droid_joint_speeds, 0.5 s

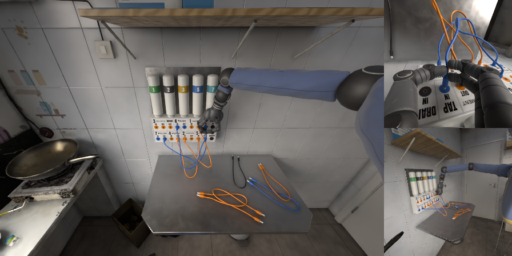R joints 105 23 -102 84 -67 18 55, 894 21 295, 7 30 -95, -19 94 28, 0, tips 0 -13 159, 15 8 161, -15 9 160. Torso joints 713. Base. Head 7 31. Camera 146 7 772, 85 11 -51, 13 -99 0

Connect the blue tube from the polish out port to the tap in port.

[0.00, -0.01, 0.00, -0.03, 0.00, 0.01, -0.02, 1.00, 0.000, 0.000, 0.000, 0.000, 0.000, 0.000, 0.000, 0.000, 0.000, 0.000, 0.000, 0.000, 0.000, 0.00, 0.00]
